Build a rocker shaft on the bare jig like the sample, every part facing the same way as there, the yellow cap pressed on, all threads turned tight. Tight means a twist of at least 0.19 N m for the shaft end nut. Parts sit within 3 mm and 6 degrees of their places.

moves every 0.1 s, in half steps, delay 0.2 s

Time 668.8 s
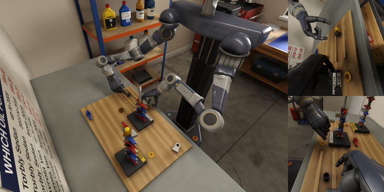C546 R469685441545588514530500405032t515515625i515579625m506543574r490540566l479539560e490655509 L510689410484591462592500462022t516479606i517427608m507457574r490460566l479461559e578643349

R507504500t500501500i500496500
R507502498t500502500
R507502498t500502499i500495499l500501499
R507504500t500502500i500499500
R507504500t500504499i500496499
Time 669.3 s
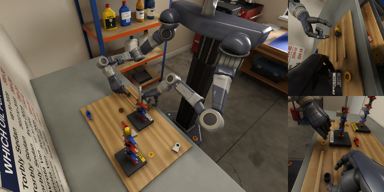C546 R470686441545588514530500405021t515521624i515572625m506543574r490540566l479539560e491656509 L510689410484591462592500462022t516479606i517427608m507457574r490460566l479461559e578643349

R506504499t499500500i500501500
R506504499t500499500l500500501
R508504499
R508504499
R507504500
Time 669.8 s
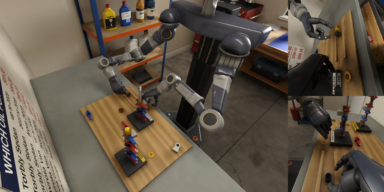C546 R471688441545588514530500405020t515522624i516571625m506543574r490540566l478539559e492657509 L510689410484591462592500462022t516479606i517427608m507457574r490460566l479461559e578643349

R507504500
hold
R506502499
R507506500
R513518502
